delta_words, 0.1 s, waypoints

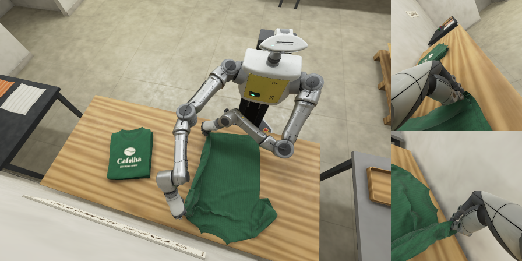R -129 1057 88, 3 100 -8, 31 -9 -95, 0, tips 17 43 134, 26 55 136, 3 51 134, -11 50 131. L 10 1156 585, -5 100 1, 99 5 -10, 0, tips 17 -40 135, 26 -53 135, 8 -54 136, -11 -51 131. Base. Camera 1220, -5 89 46, 100 6 0

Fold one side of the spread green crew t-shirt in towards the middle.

R left 30 down 8 away 9 tipnear 2 cw 8 tipright 1 open 1t506542476i492474487m503490494r500502500 L left 31 up 4 away 6 tipaway 0t507454474i492524487m497515491r500500500 B500500500
